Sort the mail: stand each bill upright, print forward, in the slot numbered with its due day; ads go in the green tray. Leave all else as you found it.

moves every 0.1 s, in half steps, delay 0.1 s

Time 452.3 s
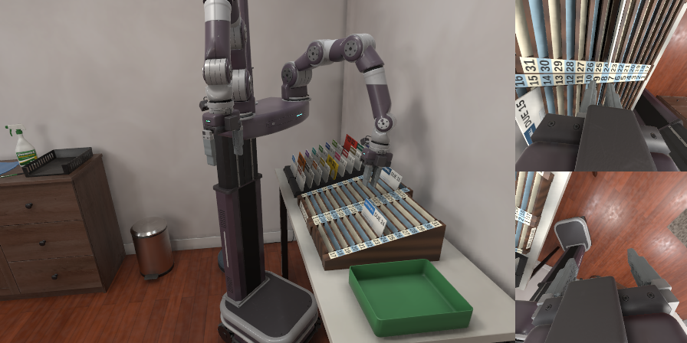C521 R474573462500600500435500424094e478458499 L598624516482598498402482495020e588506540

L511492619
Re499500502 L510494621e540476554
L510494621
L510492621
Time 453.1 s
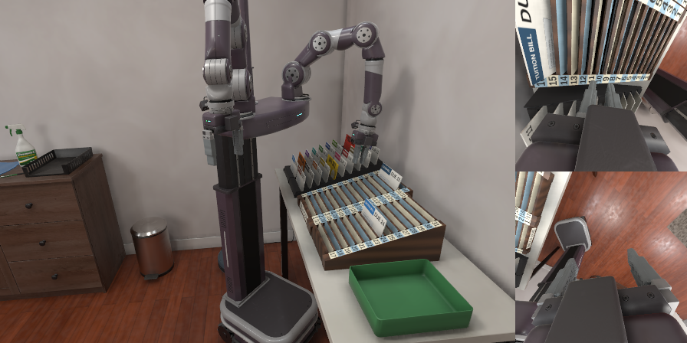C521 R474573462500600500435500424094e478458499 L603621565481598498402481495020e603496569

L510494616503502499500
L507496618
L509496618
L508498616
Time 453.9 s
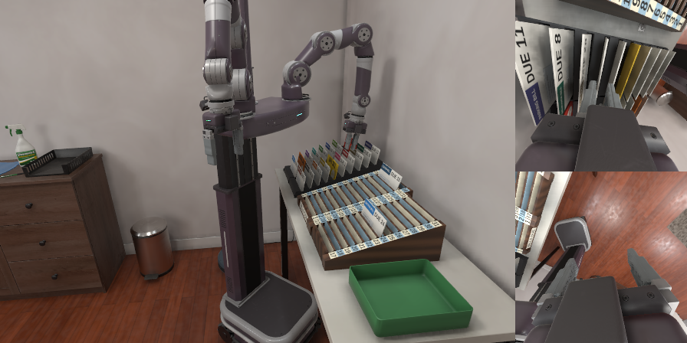C521 R474573462500600500435500424094e478458499 L607621610481598498402481495020e609495609

L500508515
hold
hold
hold
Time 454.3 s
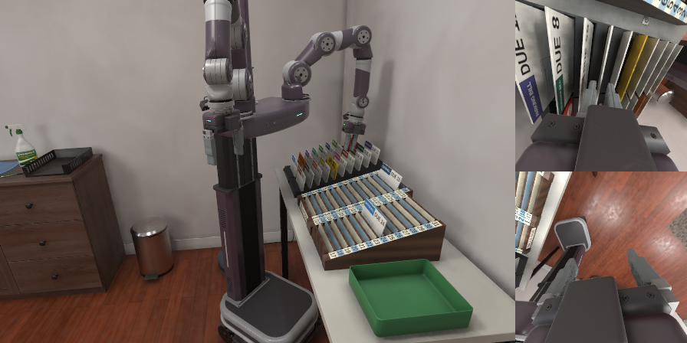C521 R474573462500600500435500424094e478458499 L607622613481598499402481495020e610497612

hold
hold
L498514499
L497530497
L492538498
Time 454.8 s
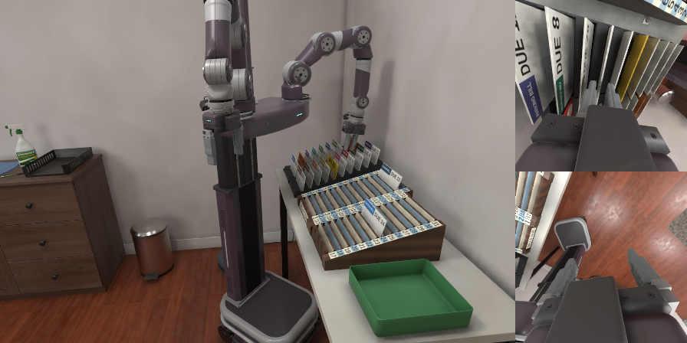C521 R474573462500600500435500424094e478458499 L607623613481598499402481495020e610498612

L490536499
L494524500
L496512501
hold
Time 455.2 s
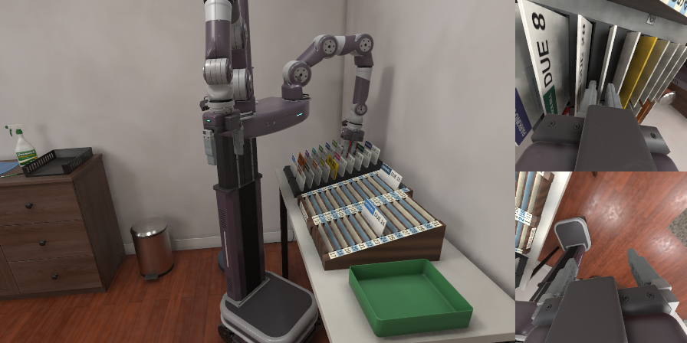C521 R474573462499600500435500424094e478458499 L606631613481598499402481495020e612505613

hold
L498498499
L498498499498500499480
hold
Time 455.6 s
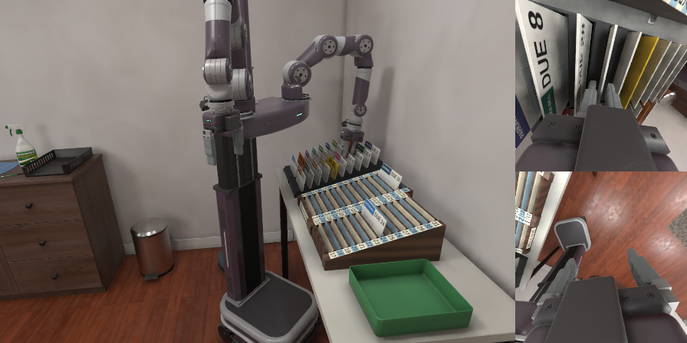C521 R474573462500600500435500424094e478458499 L606631613481598499402481495018e612506613

hold
hold
L500494500
L502484501
L506464502
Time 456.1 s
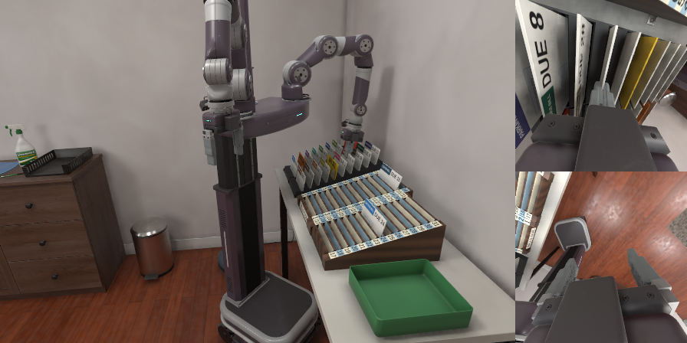C521 R474573462500600500435500424094e478458499 L606631613481598499402481495002e613505613

L510440501
L511424493
L506422475
L499430451502500501500
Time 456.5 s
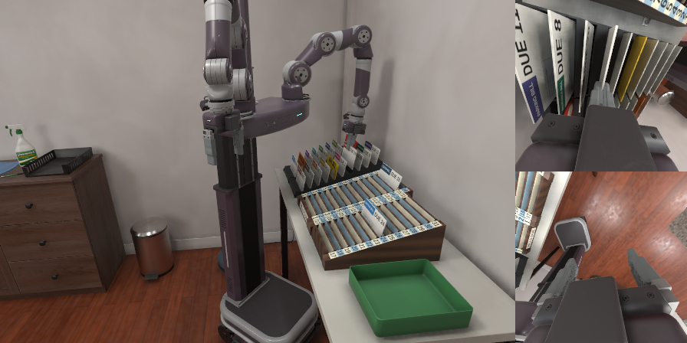C521 R474573462499600500435499424094e478458499 L608620612482598499402482495002e609494612

L489446427
L483462413
L479474407
L479480414
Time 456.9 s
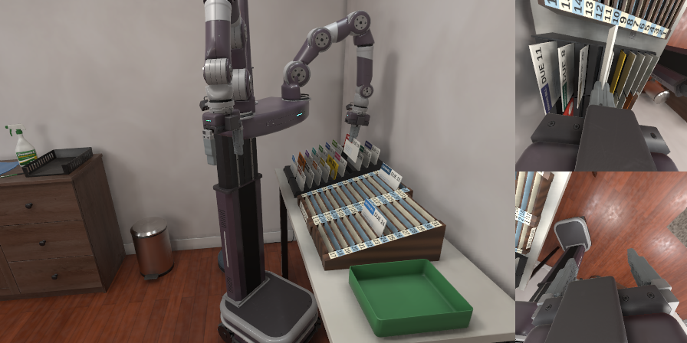C521 R474573462499600500435499424094e478458499 L607608598482598500402482495002e604483599

L481484427
L485488447
L490494465
L495496482
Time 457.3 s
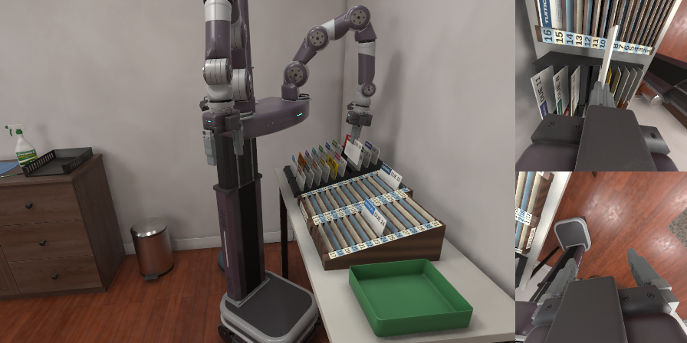C521 R474573462499600500435500424094e478458499 L603605583482598500402482495002e600480586

hold
L498498499
hold
hold
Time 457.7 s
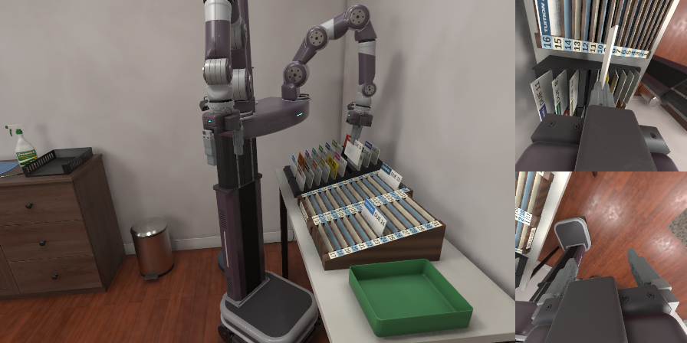C521 R474573462500600500435500424094e478458499 L602604580482598499402482495002e599480584

hold
hold
hold
L497500501
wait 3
B499497500
B494488500
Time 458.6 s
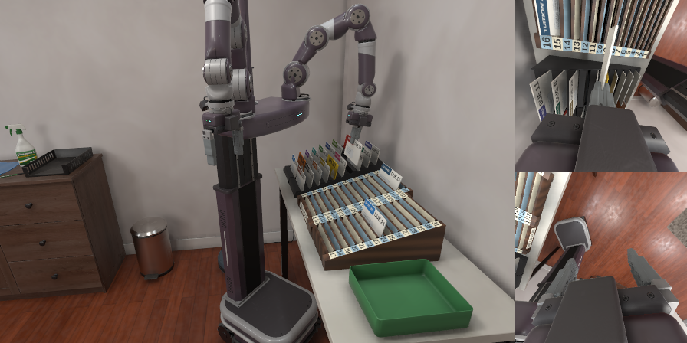C521 R474573462500600500435500424094e478458499 L602605580481598499402481495002e599480584

B488474500
B483462500
B480453500
B477446500
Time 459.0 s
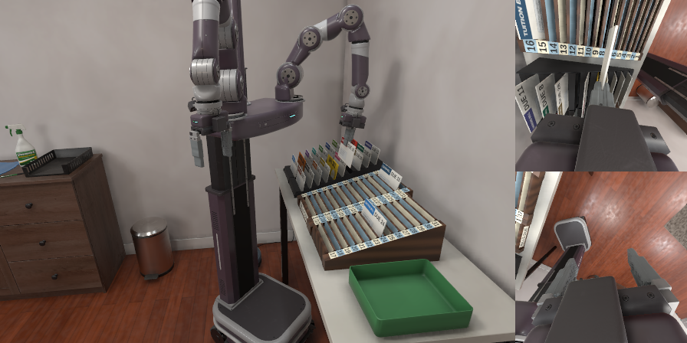C521 R463573457499600500435499424094e468458495 L591605575481598499402481495002e589480580

B475444500
B476447500
B479453500
B483461500
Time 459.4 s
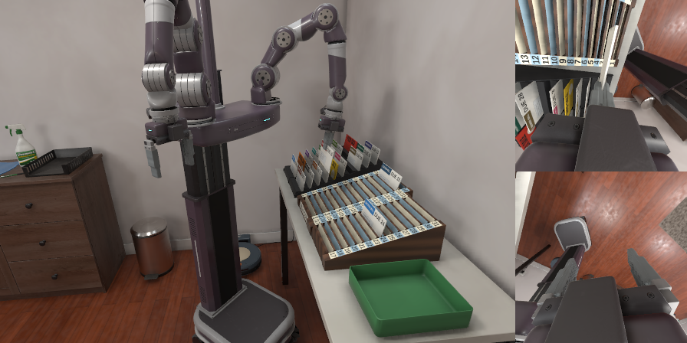C521 R438573445500600500435500424094e446458484 L567604563482598500402482495002e567480569

B488473500
B494487500
hold
hold
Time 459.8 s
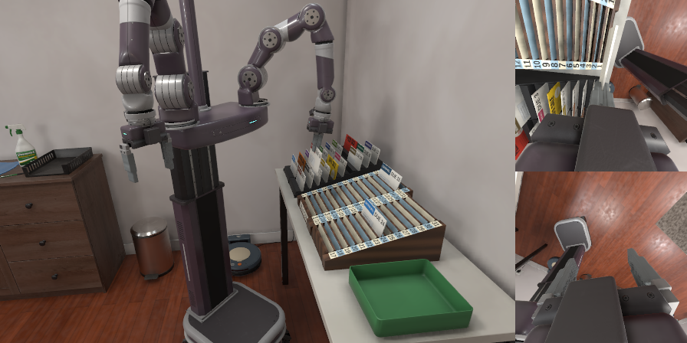C521 R428573440500600500435500424094e434458479 L557604558482598499402482495002e555480564

hold
hold
hold
hold
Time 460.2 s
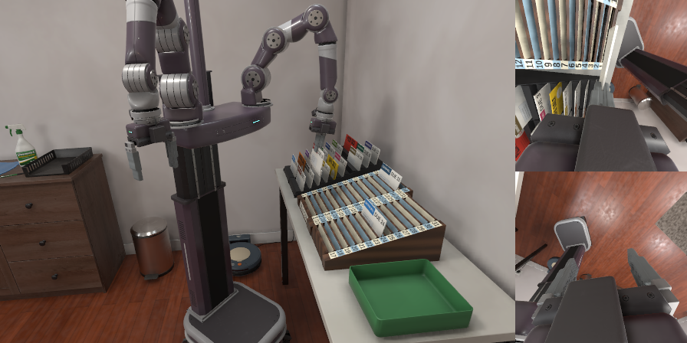C521 R431573441499600500435499424094e434458478 L559605559481598499402481495002e555480563

hold
hold
hold
L502504492
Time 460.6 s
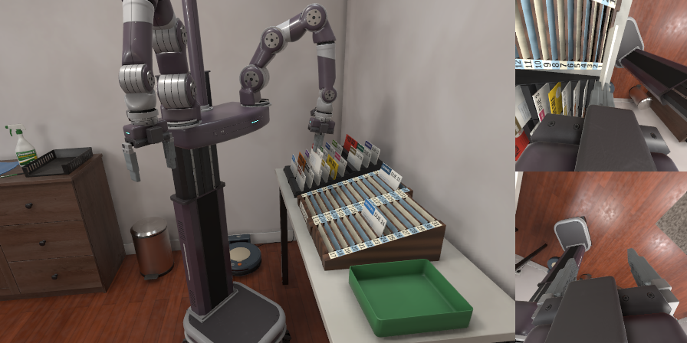C521 R430573441500600500435500424094e434458478 L558604559482598499402482495002e555480563

L501508475
L503516451
L508522429
L511528413
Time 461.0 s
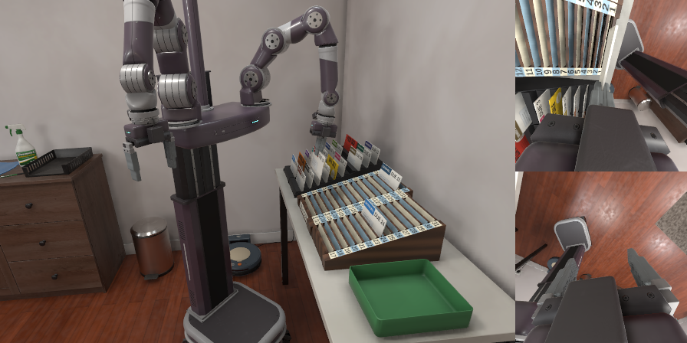C521 R430573441500600500435500424094e434458478 L559607552481598500402481495002e555482559

L514532404
L513534399
L512532401
L512532401
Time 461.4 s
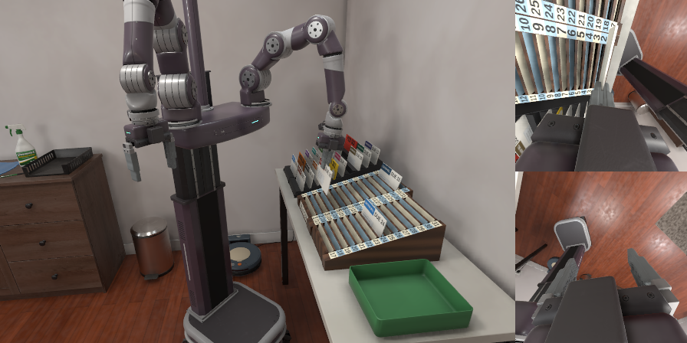C521 R430573441499600500435500424094e434458478 L561614531481598500402481495002e555490544

L512532401
L513534399
L513534399496500499500
L512536401
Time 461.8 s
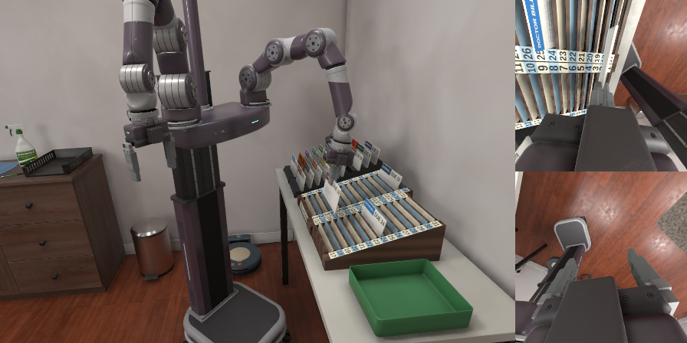C521 R430573441500600500435500424094e434458478 L564622510481598500402481495002e553501531

L511538405
L509536419
L506534435
L504526459
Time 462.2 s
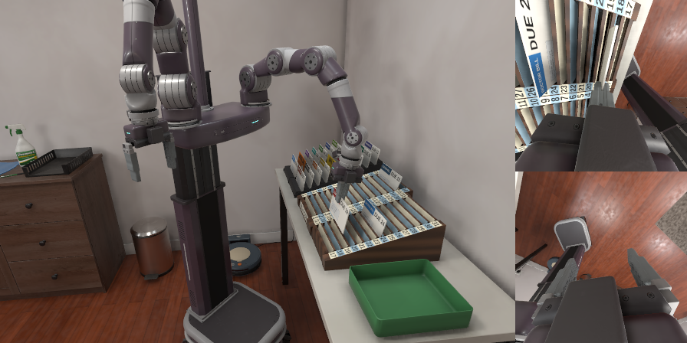C521 R430573440500600500435500424094e434458478 L566630491481598500402481495002e551514521

L502520480
L500510494
hold
hold
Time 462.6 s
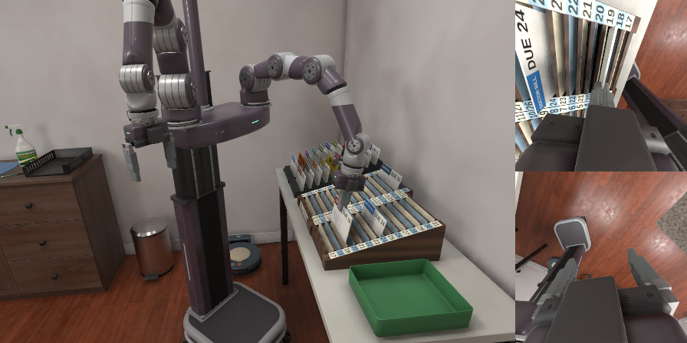C521 R430573441500600500435500424094e434458478 L566634486482598499402482495002e550521519

hold
hold
hold
L501496503
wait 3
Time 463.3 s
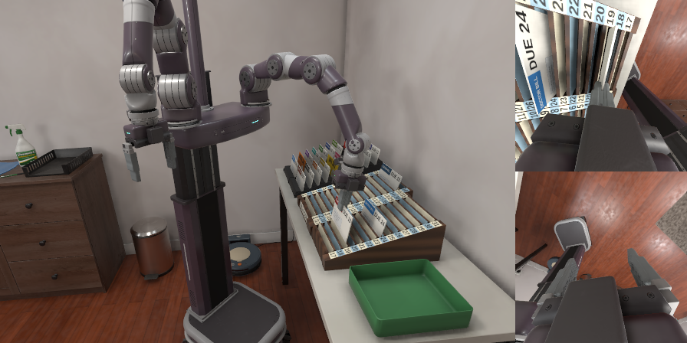C521 R430573441500600500435500424094e434458478 L566633486482598499402482495002e550521519

L497508503
L495520503
L493534502
L491542501
L491542501
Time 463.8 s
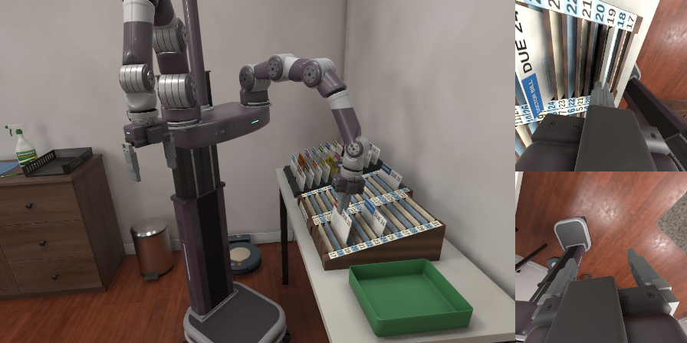C521 R430573441500600500435500424094e434458478 L565637487482598499402482495002e550524518

L493536502
L495524503
L497512503498500499510
L497504501498500499509
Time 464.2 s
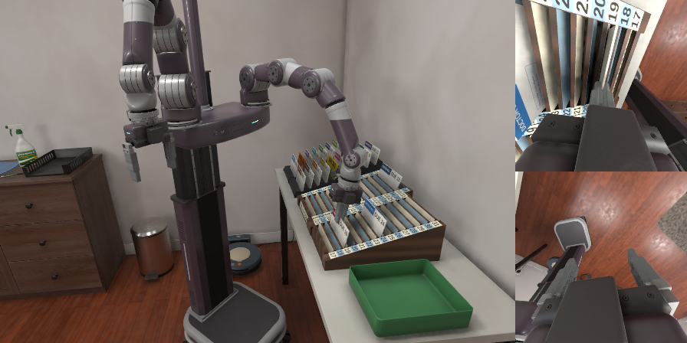C521 R430573440500600500435500424094e434458478 L564645486482598499402482495002e549532518

L499500502
hold
L501496503
L501484503
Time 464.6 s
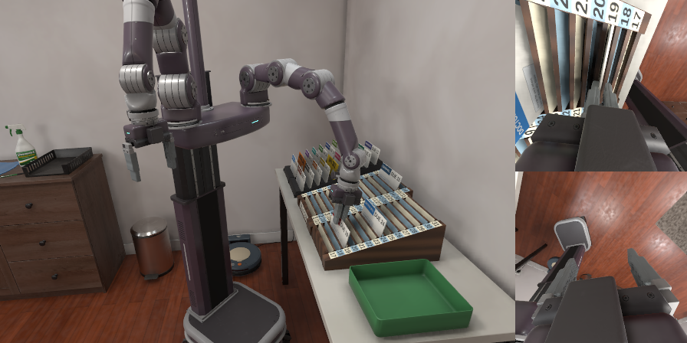C521 R430573441500600500435500424094e434458478 L564646486482598499402482496011e549532518

L505470506
L508454515
L509448532500500500509
L509454564
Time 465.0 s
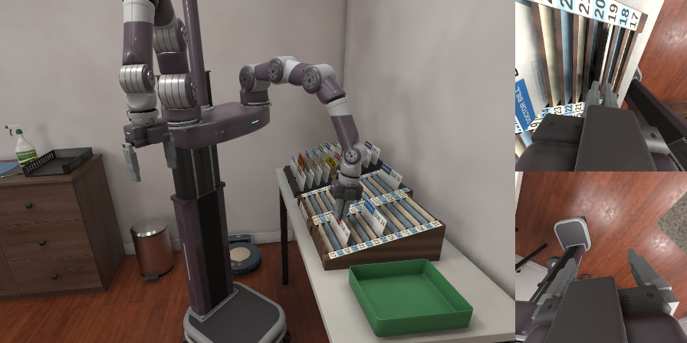C521 R430573440500600500435500424094e434458478 L565641487482598498402482496011e550526518

L507468597502500501500
L506480613
L505488619
L504494621
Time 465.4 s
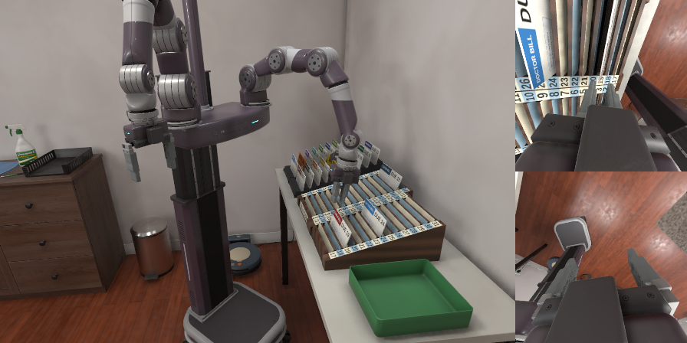C521 R430573441500600500435500424094e434458478 L567633505482598498402482495020e555514527

L502496620
L502496620
L503496618
L502496620
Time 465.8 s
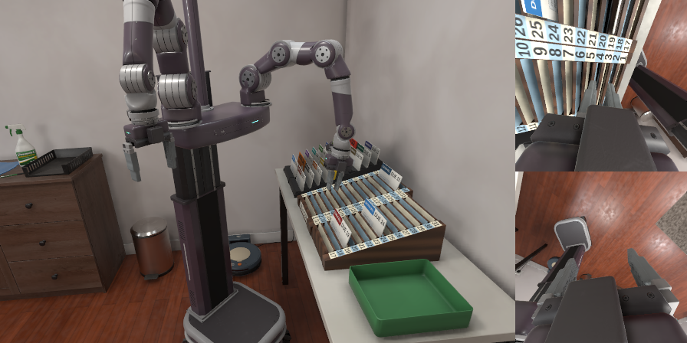C521 R430573441500600500435500424094e434458478 L568633529482598498402482495020e562509541

L501498618
L501498618
Re499500502 L501498618e529494589
L503496618
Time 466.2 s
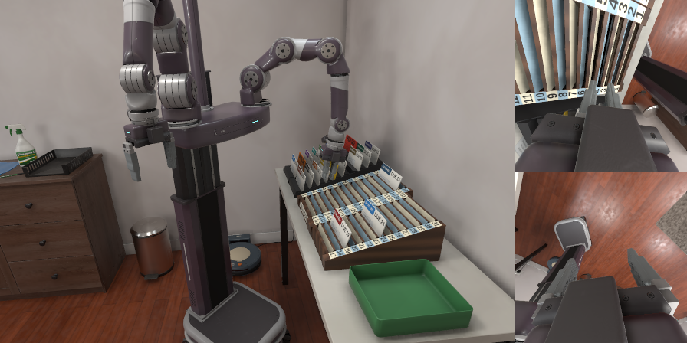C521 R430573441500600500435500424094e434458478 L569632554482598498402482495020e567507559

L501498618
L501498618
L501498616502500501500
L503500616
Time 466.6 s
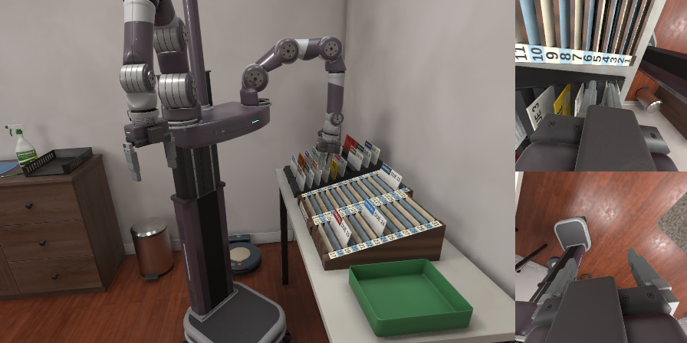C521 R430573441500600500435500424094e434458478 L570632579482598498402482495020e571506580

L504502614
L501506603
L500510588
L500514559
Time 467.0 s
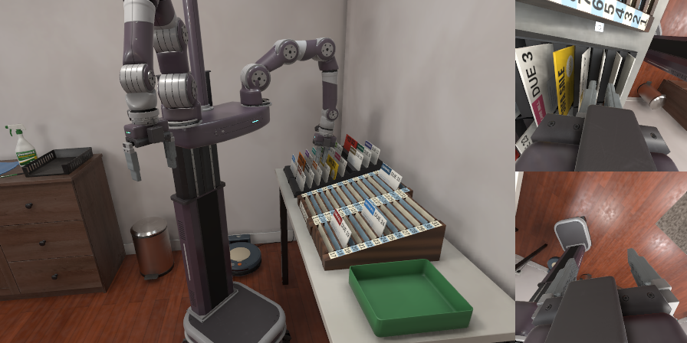C521 R430573441500600500435500424094e434458478 L570632602481598498402481495020e568507600

L498514533
L498508514
L499502504
hold
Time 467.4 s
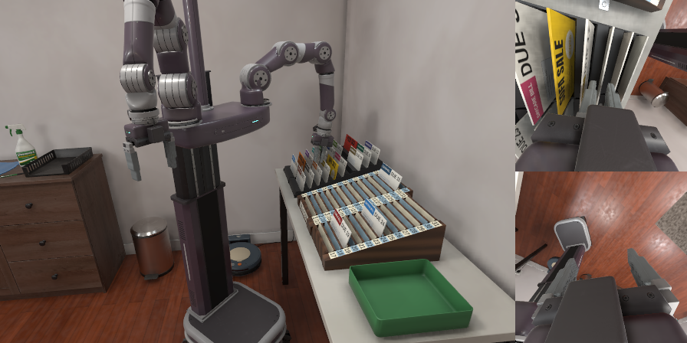C521 R430573441500600500435500424094e434458478 L570635611481598498402481495020e567510607

hold
hold
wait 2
L499498497
hold
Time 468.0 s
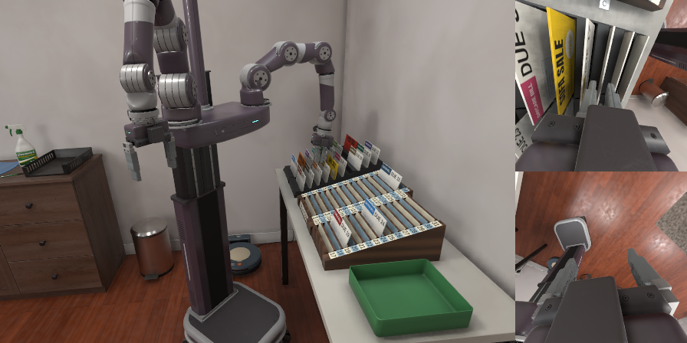C521 R430573441499600500435500424094e434458478 L570635611481598499402481495020e567510606

hold
hold
L494514500
L490530499
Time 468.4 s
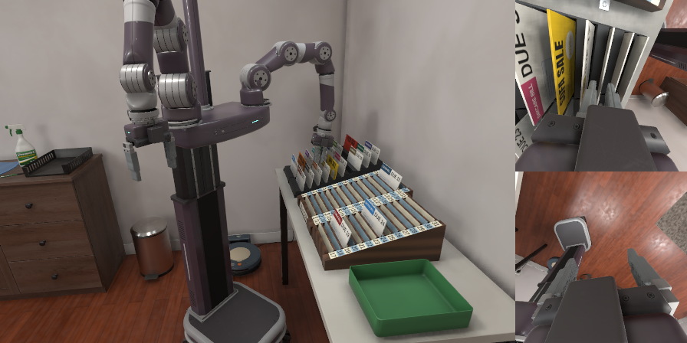C521 R430573441499600500435500424094e434458478 L570635611481598499402481495020e567510606

L490536499
L492532500
L494522500
L494512498
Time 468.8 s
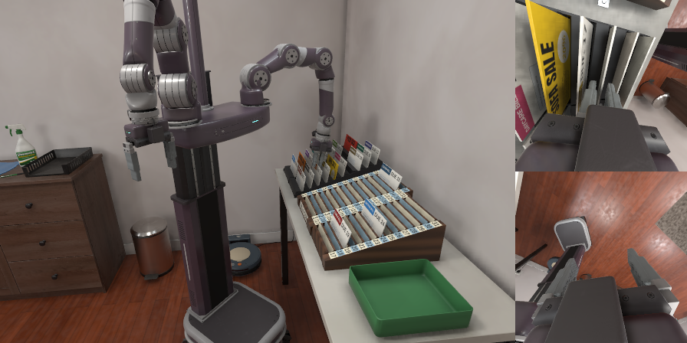C521 R430573441500600500435500424094e434458478 L568642611481598499402481495020e568517607

hold
hold
hold
L498498499500500500480
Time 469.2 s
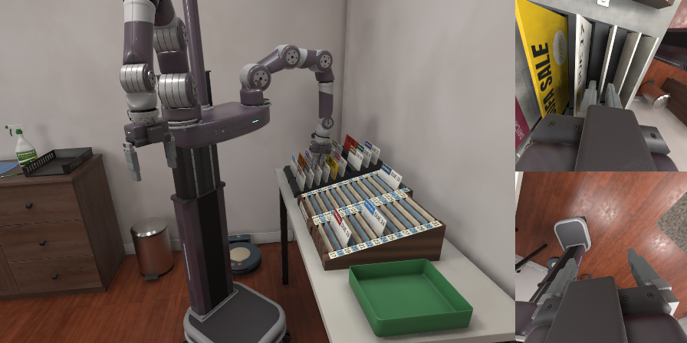C521 R430573441500600500435500424094e434458478 L568644611481598499402481495020e568518607

hold
hold
hold
L500492500
L502480501
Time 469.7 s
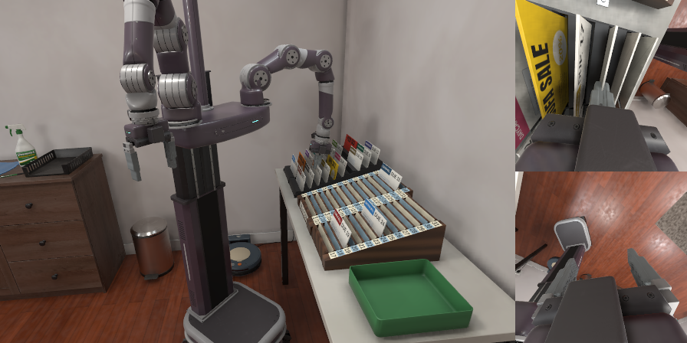C521 R430573441499600500435500424094e434458478 L568643611481598499402481495002e568518607

L506460500
L511438499
L511434485
L511444459
